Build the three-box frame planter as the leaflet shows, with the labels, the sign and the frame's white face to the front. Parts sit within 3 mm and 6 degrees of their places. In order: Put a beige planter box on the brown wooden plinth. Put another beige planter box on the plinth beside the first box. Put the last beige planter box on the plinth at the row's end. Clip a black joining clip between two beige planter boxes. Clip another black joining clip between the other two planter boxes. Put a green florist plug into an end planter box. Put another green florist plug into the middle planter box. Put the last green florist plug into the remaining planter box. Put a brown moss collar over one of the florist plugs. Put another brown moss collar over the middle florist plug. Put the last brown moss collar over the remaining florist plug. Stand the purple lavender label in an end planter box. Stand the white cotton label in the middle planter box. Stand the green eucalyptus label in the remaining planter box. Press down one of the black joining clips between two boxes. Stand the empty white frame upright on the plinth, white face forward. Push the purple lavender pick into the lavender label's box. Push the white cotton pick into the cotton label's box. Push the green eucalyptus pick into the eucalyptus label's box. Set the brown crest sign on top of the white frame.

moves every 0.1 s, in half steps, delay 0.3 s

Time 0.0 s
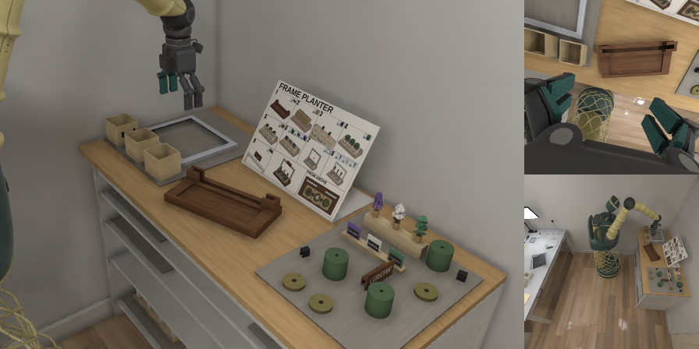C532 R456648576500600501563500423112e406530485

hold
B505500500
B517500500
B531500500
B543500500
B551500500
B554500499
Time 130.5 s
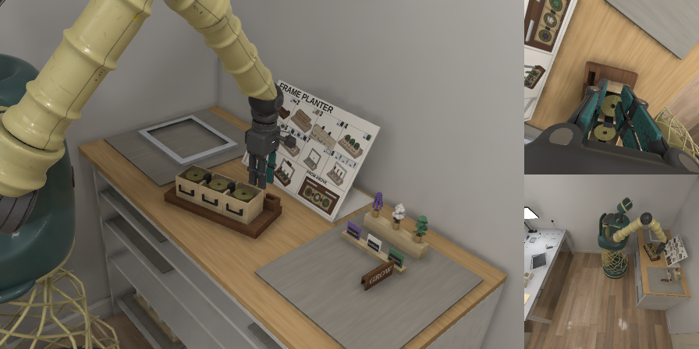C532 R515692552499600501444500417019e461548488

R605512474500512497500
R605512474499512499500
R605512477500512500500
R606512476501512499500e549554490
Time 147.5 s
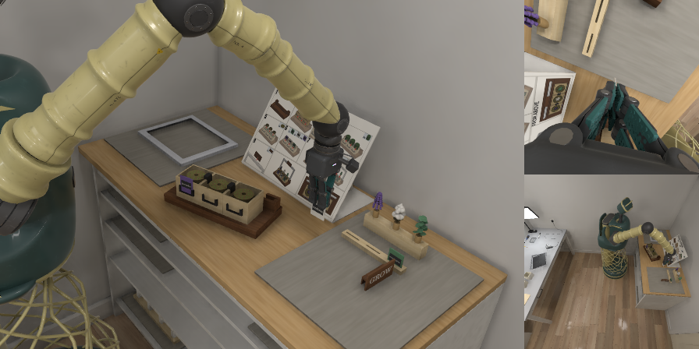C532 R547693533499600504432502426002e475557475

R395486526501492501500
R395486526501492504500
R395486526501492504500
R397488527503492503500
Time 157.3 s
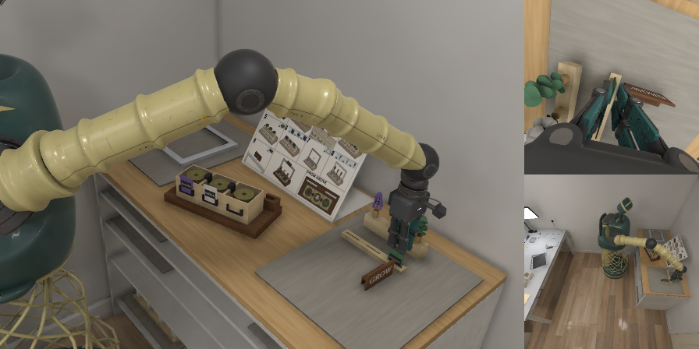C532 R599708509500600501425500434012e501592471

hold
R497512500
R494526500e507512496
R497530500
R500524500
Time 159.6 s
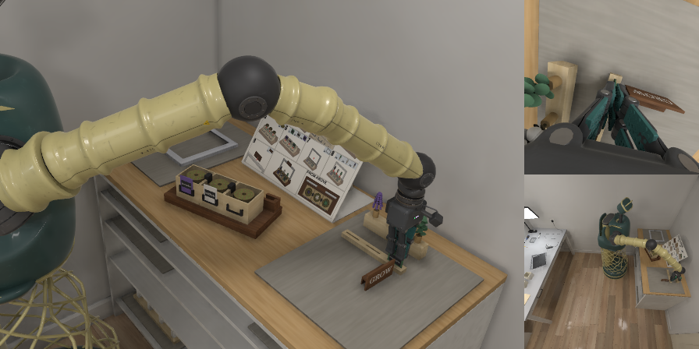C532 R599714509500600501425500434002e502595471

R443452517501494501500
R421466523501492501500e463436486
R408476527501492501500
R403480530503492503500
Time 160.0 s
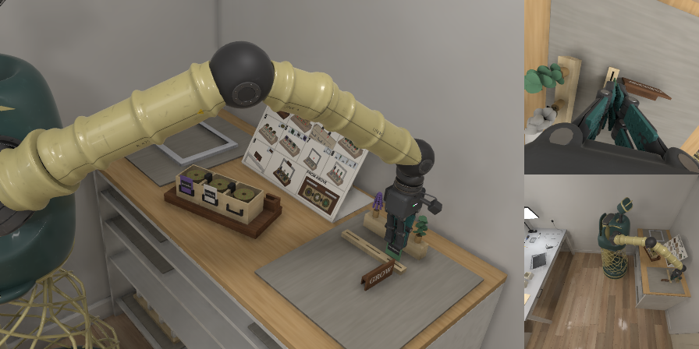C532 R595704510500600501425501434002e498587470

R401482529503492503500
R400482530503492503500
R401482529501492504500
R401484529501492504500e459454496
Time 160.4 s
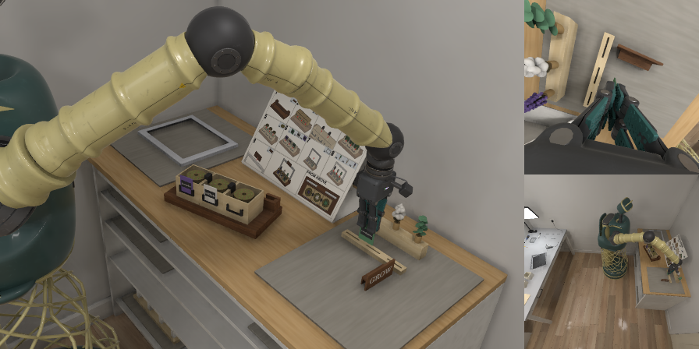C532 R577698516500600503429502429002e489572469

R403484530503492503500e460456492
R401484529503492503500e459458496
R398484529503490503500
R403484530503490503500
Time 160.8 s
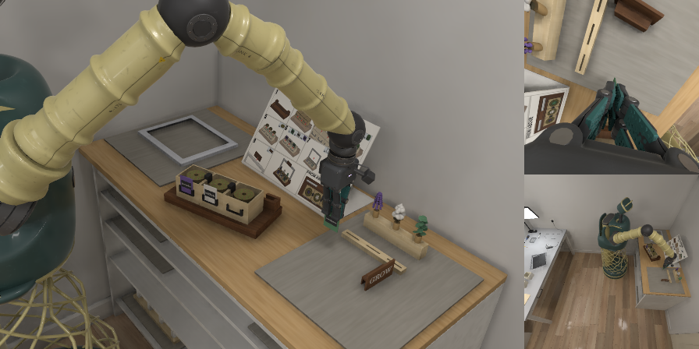C532 R555694522499600504434502425002e479560469

R403484530503492503500
R401484529503492503500
R401482529503492503500e458468500
R401484531501492504500e460472500
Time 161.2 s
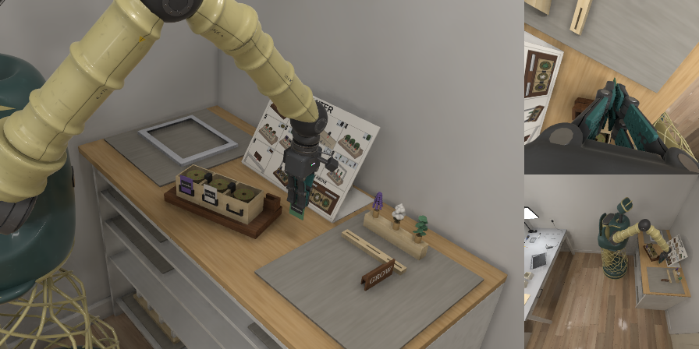C532 R533691529498600506439503421002e468550469

R404488531501492504500e462476504
R411494530503492503500e466480509
R428514530501492501500e486492520
R453536527501494501500e507508530
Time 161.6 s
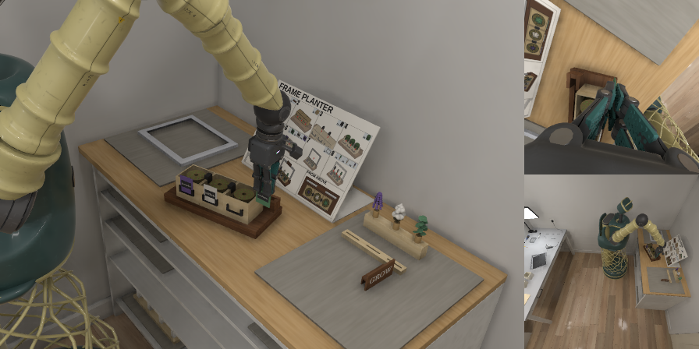C532 R511687536496600507444504417002e458542471

R480542520
R496534513
R500516506
R499504501
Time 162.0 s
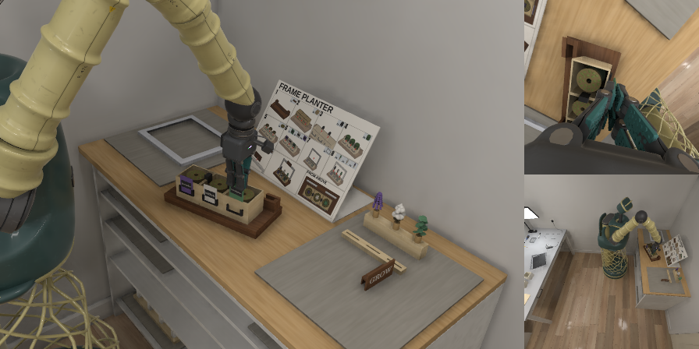C532 R495690542495600508449504414002e454540476

hold
hold
hold
R500502503
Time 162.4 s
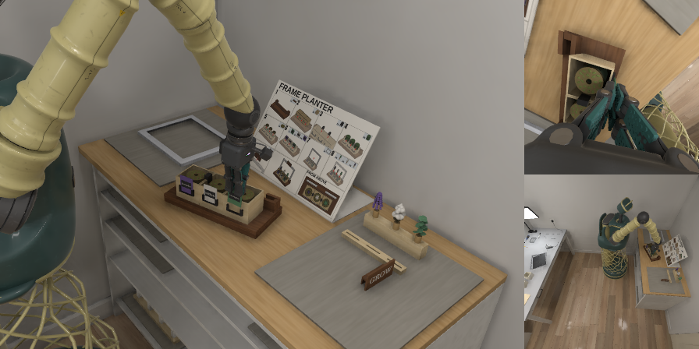C532 R495695544495599508449504414002e456542479

R501504504
R501504504
R501504504
R500504506
R500504506
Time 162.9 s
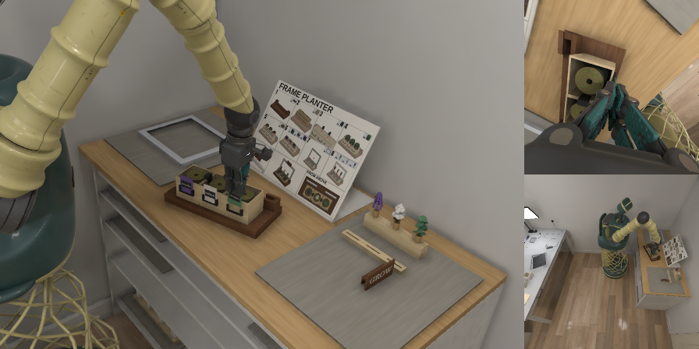C532 R495695545495599508449504414002e457543480

R500504503
R501504501
R503504500
R503506500
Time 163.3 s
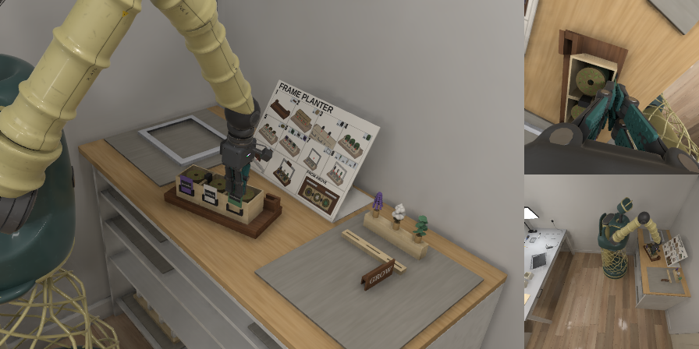C532 R495696546494600508449504414002e457543481

R501506499501500499500
R501506499
R499506501500500497500
R497508503496500496500
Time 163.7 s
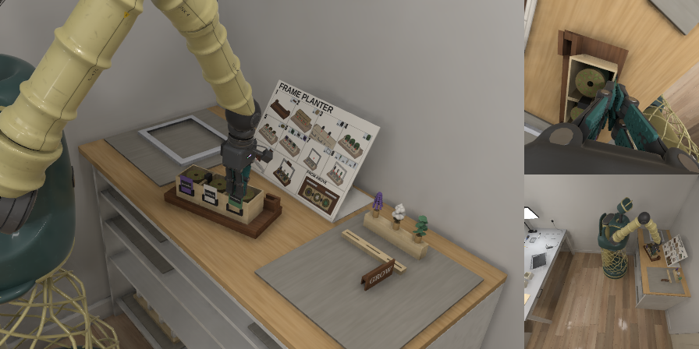C532 R496697545494599508449504414002e458544481

R497506503494500494500
R496506504493500493500
R496506504494500494500
R497506503494500494500
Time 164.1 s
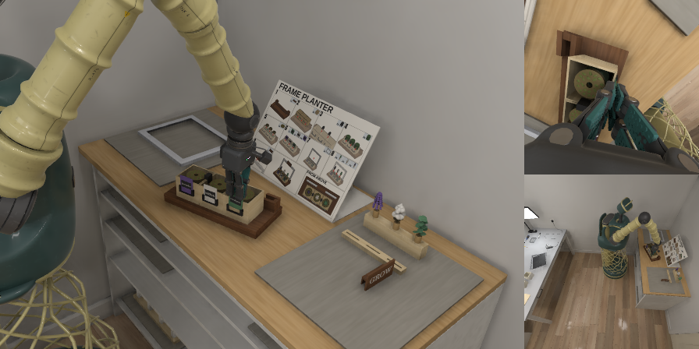C532 R496699546496600508449505414002e457544484

R499506501
R499506501
R500506500499500501500
R500508500
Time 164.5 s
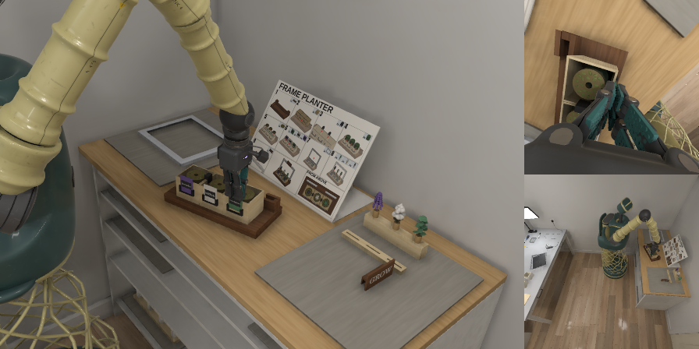C532 R495700546500600503449503414002e453543492

R499508501499500501500
R499506501
R500500500
hold
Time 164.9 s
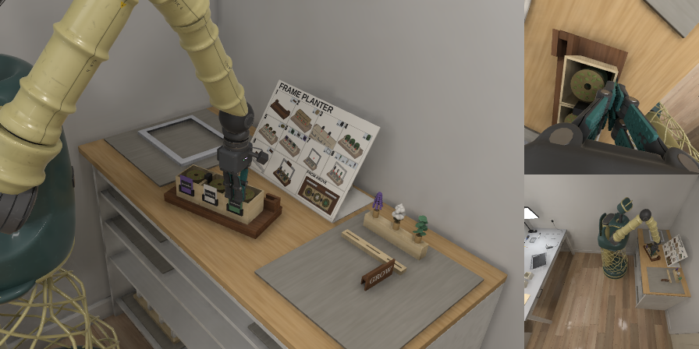C532 R495702546500600502449502414002e453544494

hold
R499500501
hold
hold
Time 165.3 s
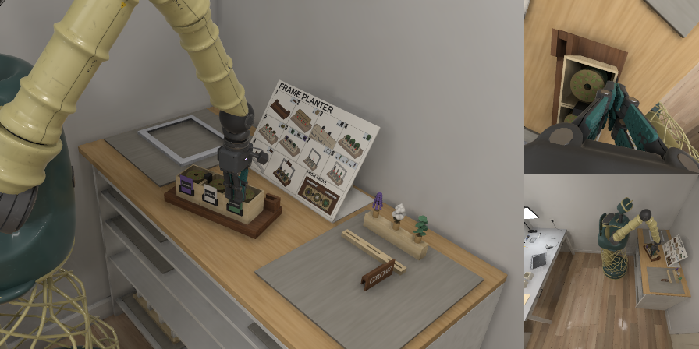C532 R495702546500600501449501414002e453544494

R500500500500500500514
R500500500500500500510
hold
hold
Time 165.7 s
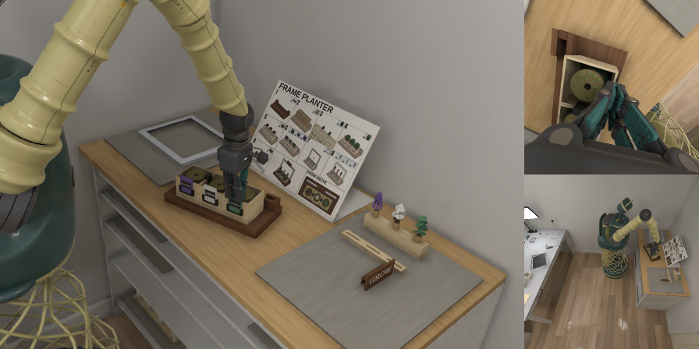C532 R495702546500600501449501414002e453544494

hold
hold
hold
hold
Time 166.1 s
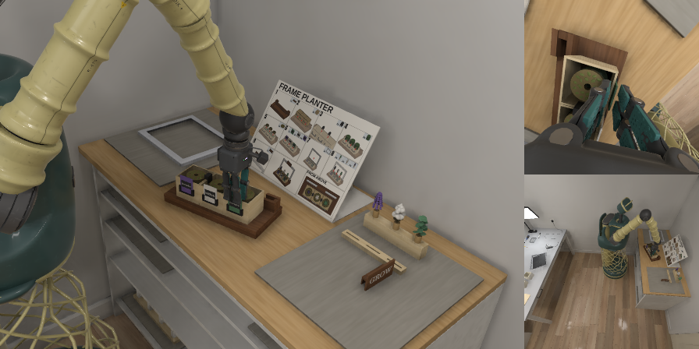C532 R495702546500600501449501414016e453544494

R499488501
R499470501500498500500
R493456507500488500500
R486450517500468500500
R477458528500450500520
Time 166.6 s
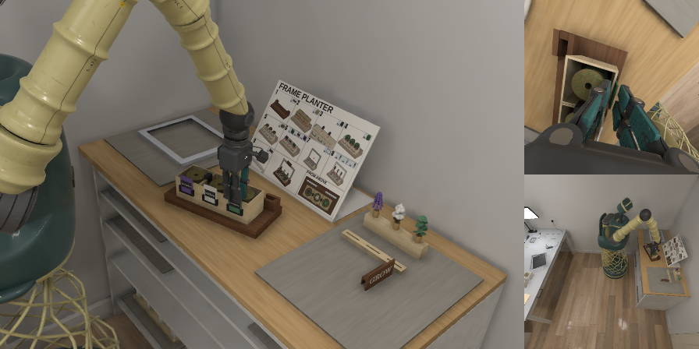C532 R495700547500600501449501414016e452544494

R470472538500434500500e513500470
R466484543499426501500e527510476
R465488544499424501500e531514480
R465490544500426500500e532516484
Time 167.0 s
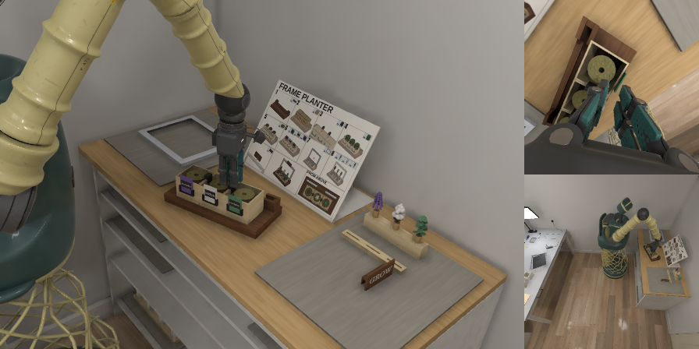C532 R491690551500600501476501403030e449540487

R463490543500426500500e535520487
R463490543500424500500
R465492544501426501500
R469502540501432501500
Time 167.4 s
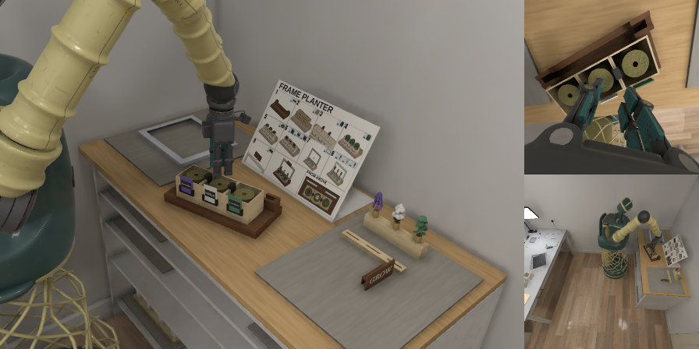C532 R483687561500600500534500406036e455543483

R473520533500442500500e537532511
R480530526500458500500
R490534513500478500500
R496526504
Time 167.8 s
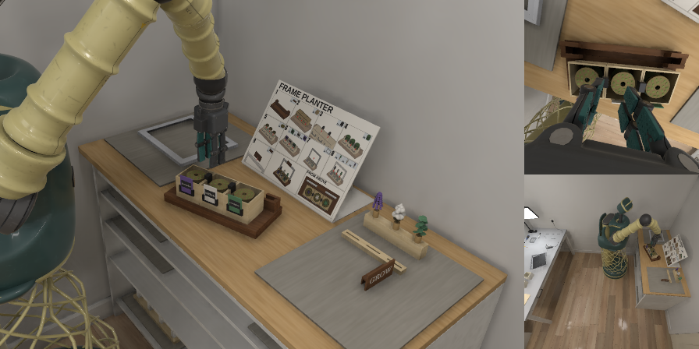C532 R476687570500600500578500437036e462547482

hold
hold
hold
hold
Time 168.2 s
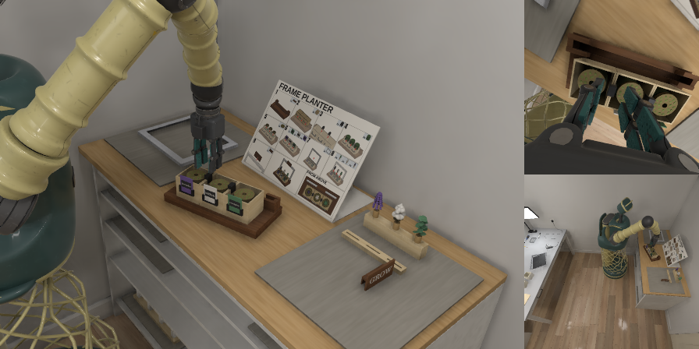C532 R474693573500600500586500449036e467552487

R501516499
R501532499
R500538500
R500532500
R500518500
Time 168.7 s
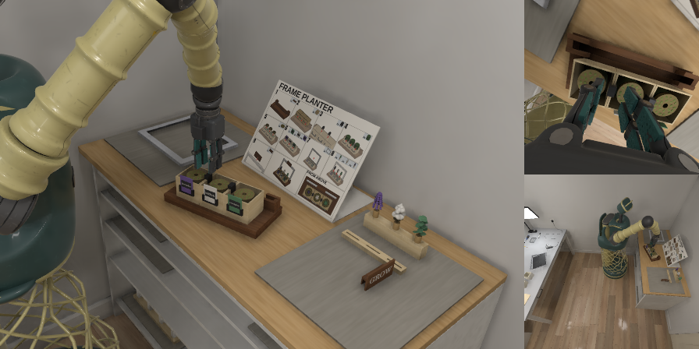C532 R475694572500600500586500449036e467553488

R500504500
hold
R500498500501500501471
hold
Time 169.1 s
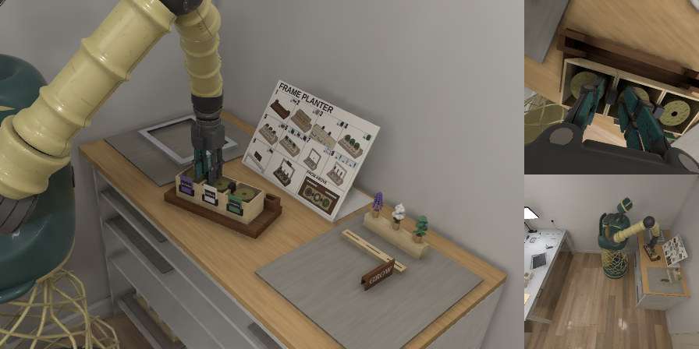C532 R475701572500600500586500449036e468555492

hold
hold
hold
hold
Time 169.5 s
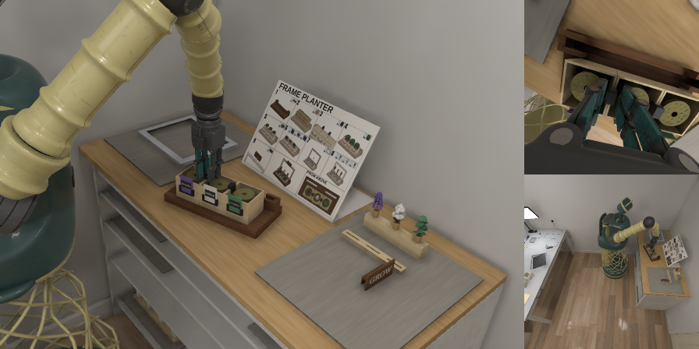C532 R475701572499600500586501449015e469555491

hold
R497500497
R496500493
hold
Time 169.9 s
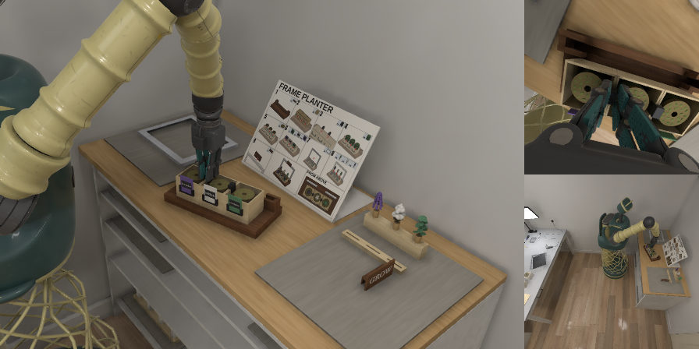C532 R475701572499600500586501449014e469555491

hold
hold
R497500500500500500515
hold
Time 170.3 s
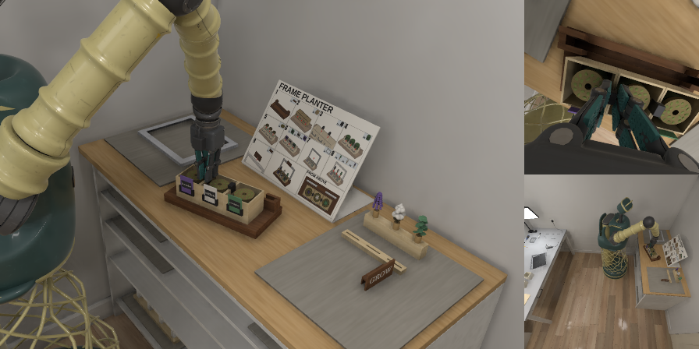C532 R474701571500600501586501449014e468555491

R500500500
hold
hold
hold
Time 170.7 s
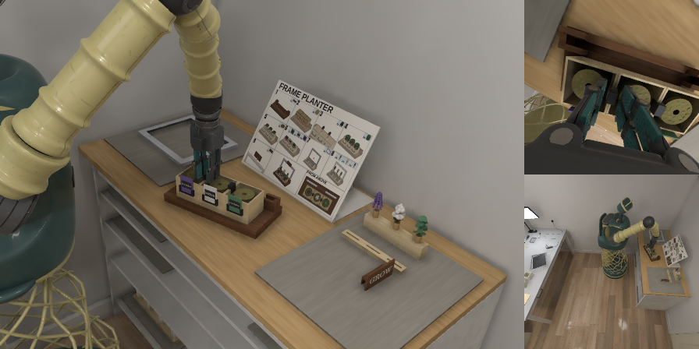C532 R474701571500600501586501449029e468555491

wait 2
R500490500e501498493
R500474500e499492482
R500464500e494488477
R499464501e493488479
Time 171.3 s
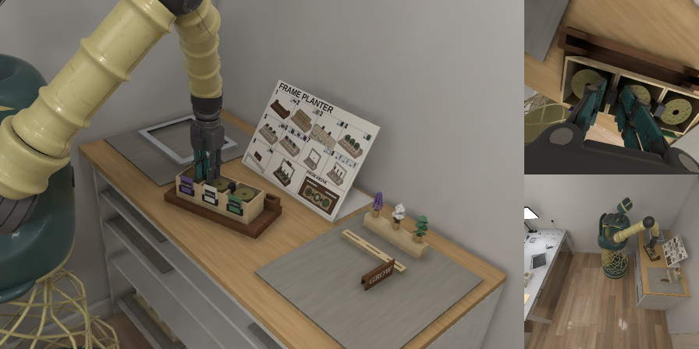C532 R474701571499600501586501449029e468555491

R500474500e496492484
Re499498493
hold
hold
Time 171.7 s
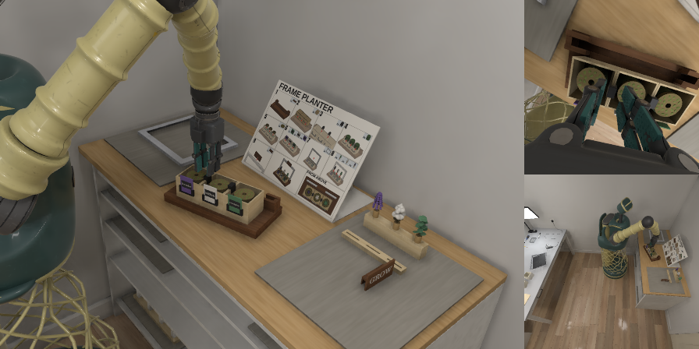C532 R474694571500600501586501449029e467552486

hold
B498500504
B494500516
B489500532
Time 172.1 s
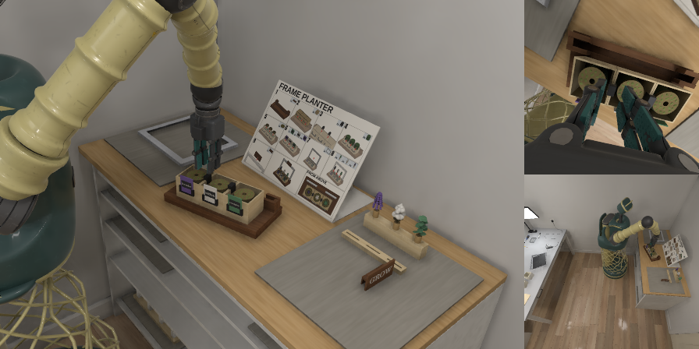C532 R474693571500600501586501449029e467552485

R496498504 B483499547
B478499558
R496500501 B476499565
B475498567
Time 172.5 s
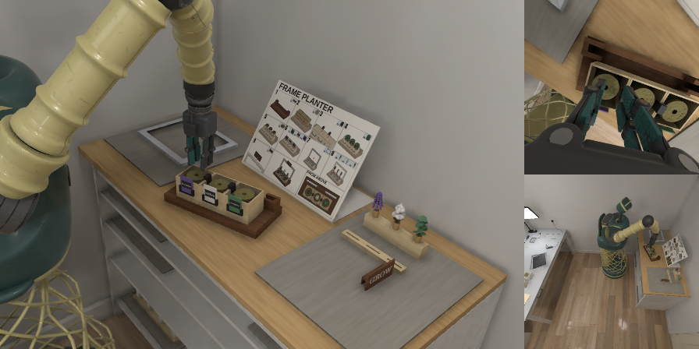C532 R466693578499600501589501455029e466552490

B476498564
B479499555
B483499544
B488500530
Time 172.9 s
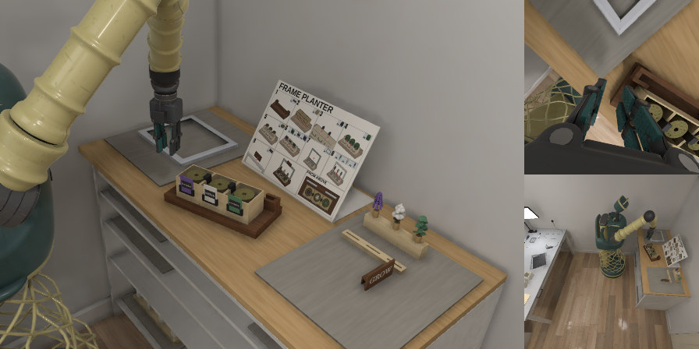C532 R439693596499600500596501473029e457552509

R503500500 B494500513
R504500499
hold
hold
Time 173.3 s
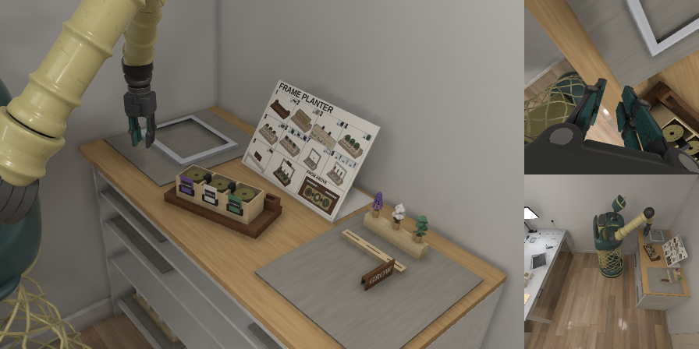C532 R422693603500600500599500485029e448552520

hold
R503486506500498500500
R509472514500496500500
R517476531500492500500
